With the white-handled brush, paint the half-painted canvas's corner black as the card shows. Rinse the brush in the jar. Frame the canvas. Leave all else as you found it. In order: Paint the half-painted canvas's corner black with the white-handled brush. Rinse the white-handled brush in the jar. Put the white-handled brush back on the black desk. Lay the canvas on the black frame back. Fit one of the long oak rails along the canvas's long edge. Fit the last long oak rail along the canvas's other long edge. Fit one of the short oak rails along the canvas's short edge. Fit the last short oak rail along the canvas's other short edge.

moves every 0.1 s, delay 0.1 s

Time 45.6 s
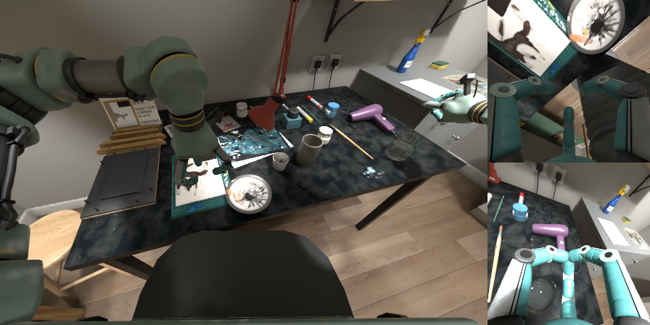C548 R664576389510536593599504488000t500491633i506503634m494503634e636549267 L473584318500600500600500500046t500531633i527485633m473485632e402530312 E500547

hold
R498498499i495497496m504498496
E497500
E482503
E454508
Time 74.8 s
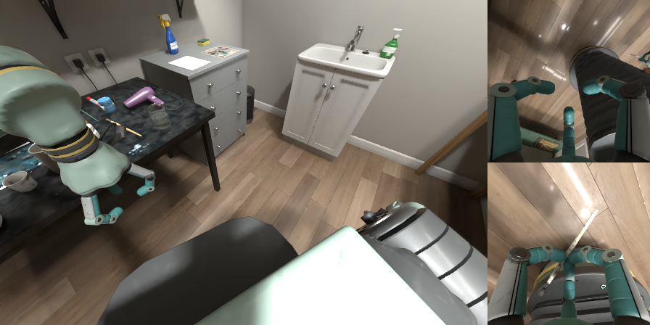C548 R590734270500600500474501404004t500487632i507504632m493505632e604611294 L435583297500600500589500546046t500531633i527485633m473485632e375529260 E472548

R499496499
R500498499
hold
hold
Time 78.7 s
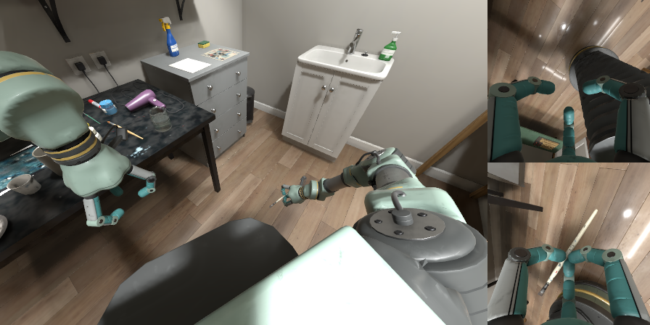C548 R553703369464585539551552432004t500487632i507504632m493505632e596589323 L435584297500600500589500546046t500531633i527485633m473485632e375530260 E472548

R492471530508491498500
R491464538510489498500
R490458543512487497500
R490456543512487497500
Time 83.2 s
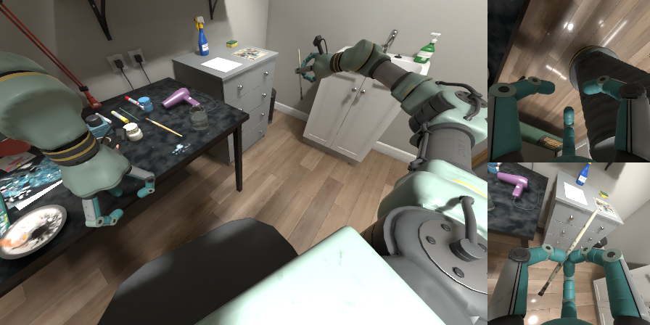C548 R556568438447542574583507556004t500487632i507504632m493505632e609551325 L434584297500600500589500546046t500531633i527485633m473485632e378530260 E472548

B533563515
B534564515
B534564515
B533563515
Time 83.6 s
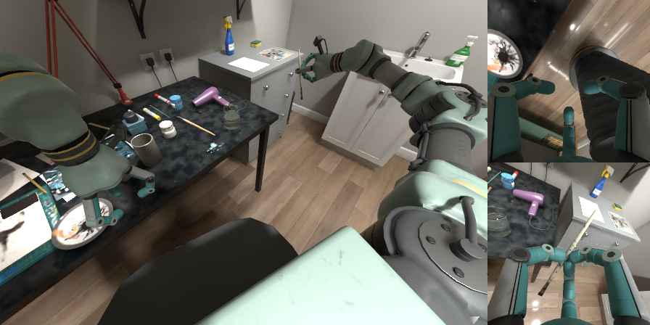C548 R557568438447542574583507556004t500487632i507504632m493505632e610551325 L435584297500600500589500546046t500531633i527485633m473485632e379530260 E472548

B532561515
B531559514
B529555513
B527551512
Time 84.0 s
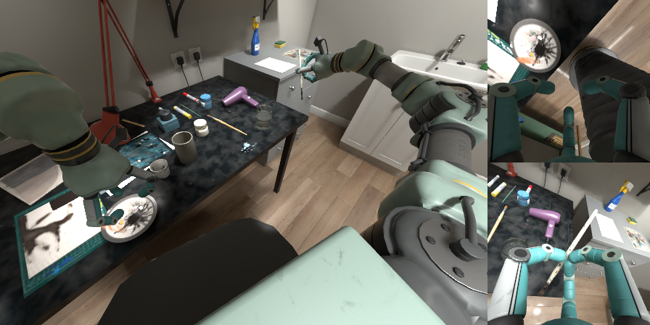C548 R557568438447542574583507556004t500487632i507504632m493505632e609551325 L435584297500600500589500546046t500531633i527485633m473485632e379530260 E472548

B524546511
B522540510
B518533508
B514527506
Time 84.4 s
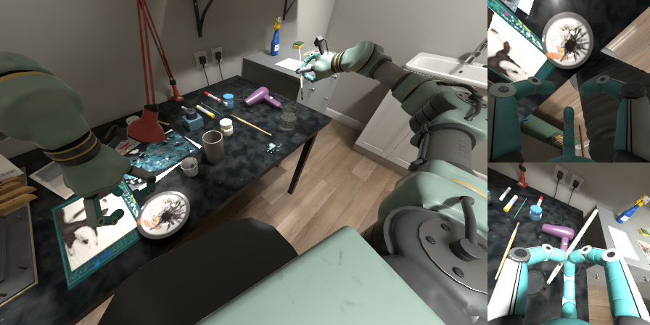C548 R557568438447542574583506556004t500487632i507504632m493505632e609551325 L435584297500600500589500546046t500531633i527485633m473485632e379530260 E472548

B510520505
B507512503
hold
hold
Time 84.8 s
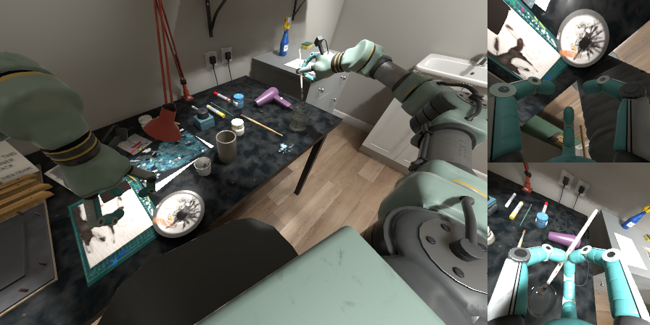C548 R557568437447542574583506556004t500487632i507504632m493505632e607551325 L435584297500600500589500546046t500531633i527485633m473485632e377530260 E472548

hold
hold
hold
hold
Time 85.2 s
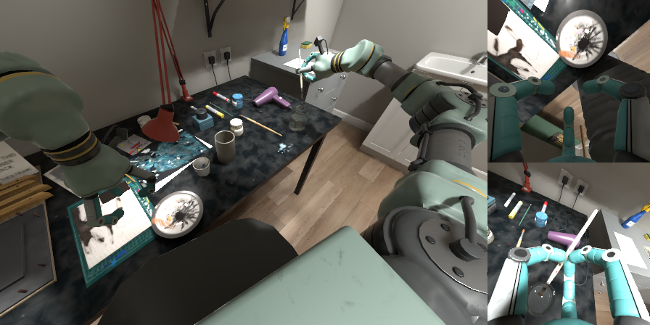C548 R557568438447542574583507556004t500487632i507504632m493505632e605551325 L435584297500600500589500546046t500531633i527485633m473485632e375530260 E472548

R501504498
R506511497
R510521496500501500500
R511528495
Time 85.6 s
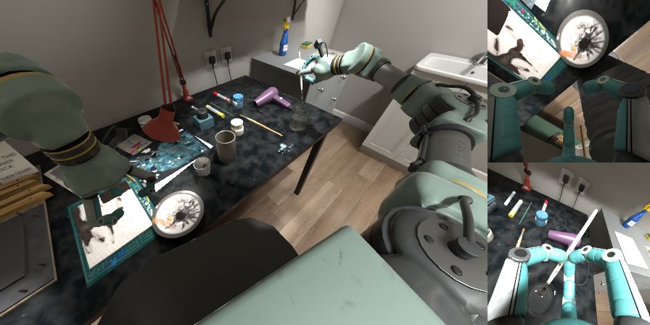C548 R558571437447542574583507556004t500487632i507504632m493505632e606552325 L435584297500600500589500546046t500531633i527485633m473485632e375530259 E472548

R507533496501501499500
R504534497
R501535498
R500534498500500500500
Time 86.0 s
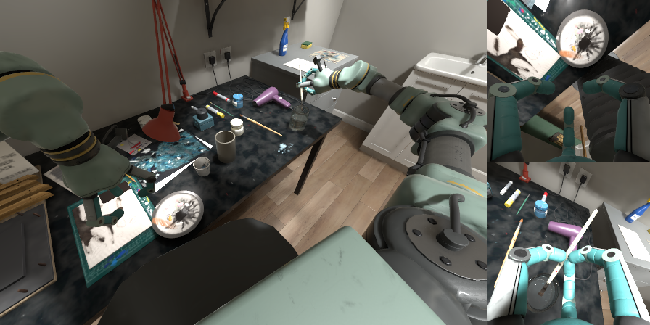C548 R561583437448542575583506555004t500487632i507504632m493505632e607555324 L435584297500600500589500546046t500531633i527485633m473485632e375530260 E472548

R499529498
R500522499
R505514501
R509508503
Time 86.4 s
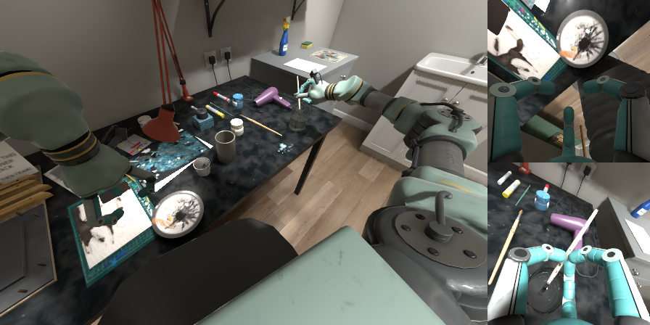C548 R561594437448542574583506555004t500487632i507504632m493505632e607560324 L435584297500600500589500546046t500531633i527485633m473485632e375530259 E472548

R505503497
R495500491
R486498489
R483497493
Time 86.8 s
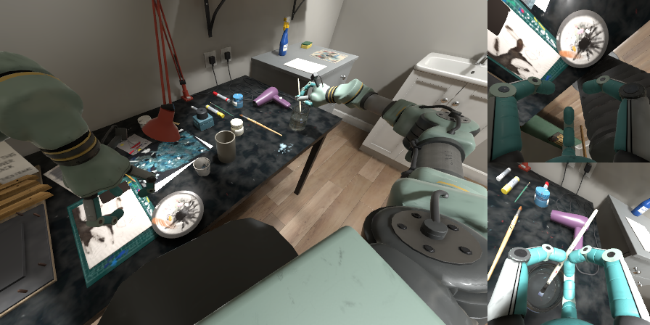C548 R562596436448542574583506555004t500487632i507504632m493505632e607561323 L435584297500600500589500546046t500531633i527485633m473485632e375530259 E472548

R490498502
R502498508 L500499499
R513498509
R517498504
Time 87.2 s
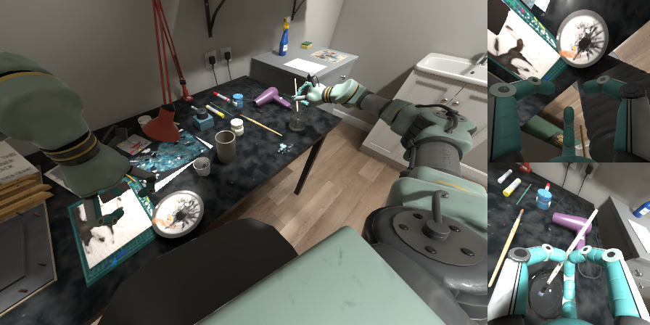C548 R560596437448542574583506555004t500487632i507504632m493505632e606561324 L435584297500600500589500546046t500531633i527485633m473485632e375530260 E472548

R509498495
R497498488
R485497488
R482497493
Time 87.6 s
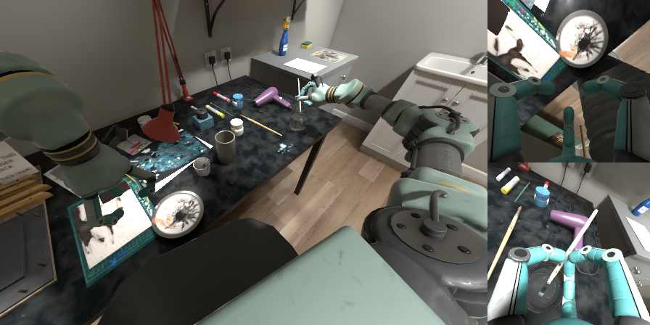C548 R562596436448542574583506555004t500487632i507504632m493505632e607561323 L435584297500600500589500546046t500531633i527485633m473485632e375530260 E472548

R490498502
R502498508
R513498508
R517498504
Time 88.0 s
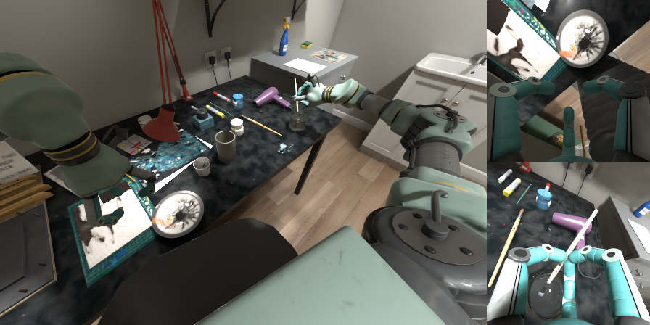C548 R560596437448542574583506555004t500487632i507504632m493505632e606561324 L435584297500600500589500546046t500531633i527485633m473485632e375530260 E472548

R509498495
R497497489
R485498488
R482498493
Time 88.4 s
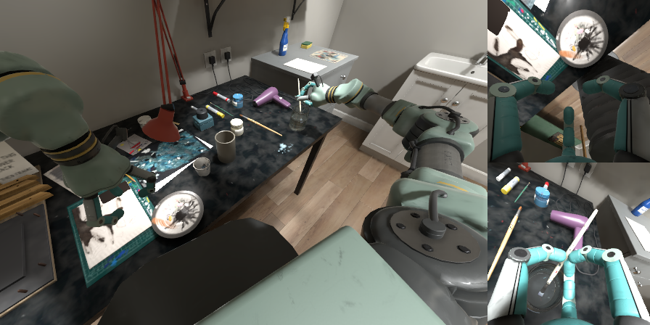C548 R562596436448542574583506555004t500487632i507504632m493505632e607561323 L435584297500600500589500546046t500531633i527485633m473485632e375530260 E472548

R490498502
R502498508
R513498508
R517498504
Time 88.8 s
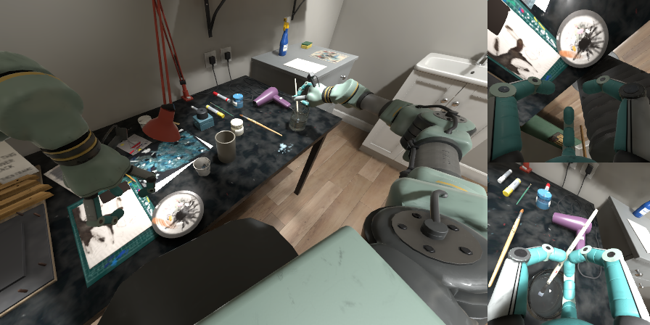C548 R560596437448542574583506555004t500487632i507504632m493505632e606561324 L435584297500600500589500546046t500531633i527485633m473485632e375530260 E472548

R509497495
R497498488
R485498488
R482498493e498496503
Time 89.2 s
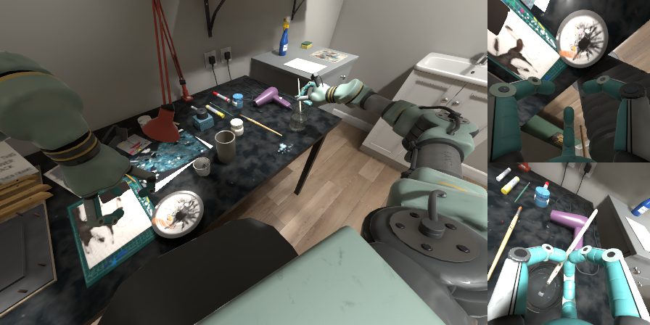C548 R562596436448542574583506555004t500487632i507504632m493505632e607562323 L435584297500600500589500546046t500531633i527485633m473485632e375530260 E472548

R490498502e493499506
R502497508e490502510
R513498509
R516497504
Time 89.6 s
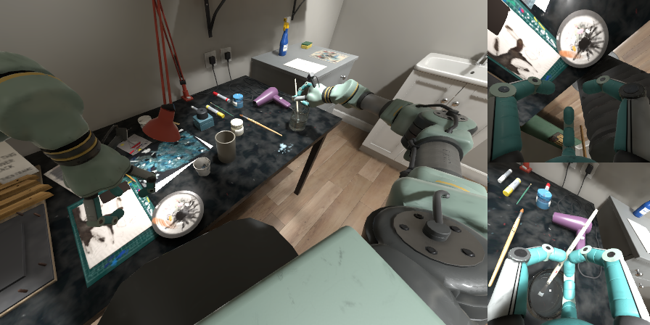C548 R560596437448542574583506555004t500487632i507504632m493505632e606561324 L435584297500600500589500546046t500531633i527485633m473485632e375530260 E472548

R509498495
R497498488
R486498488
R482497493
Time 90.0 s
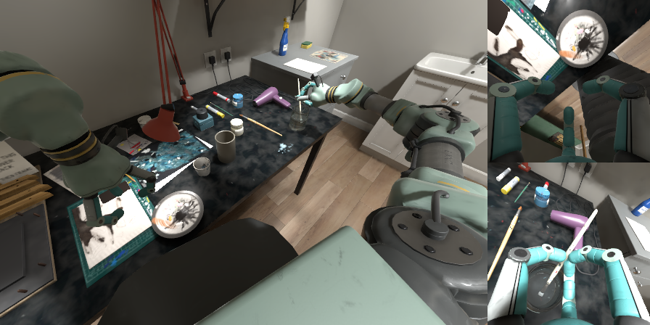C548 R562596436448542574583506555004t500487632i507504632m493505632e607561324 L435584297500600500589500546046t500531633i527485633m473485632e375530260 E472548

R490498502
R501497508
R507493506
R506485501
